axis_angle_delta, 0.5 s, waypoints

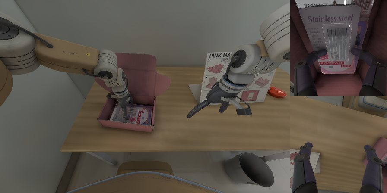R 320 -252 150, 0 0 -100, -18 98 0, 126, tips 0 -74 146, 0 73 147. L 406 83 27, -2 -14 -99, 99 -13 0, 57, tips 0 38 139, 0 -35 140. Base. Head 0 49. Camera 103 -1 504, 65 0 -76, 0 -100 0

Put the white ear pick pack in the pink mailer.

right position: 0.1 0.0 0.0; thumb: 0.0 -0.1 0.0; index: 0.0 -0.1 0.0
left position: -0.1 0.0 1.1; rotation: 0.20 -0.96 0.19 0.2; gripper: 7.3; thumb: 0.0 0.2 0.1; index: 0.0 -1.5 0.5
base: 0.0 0.0 0.0
head: 0.1 0.0
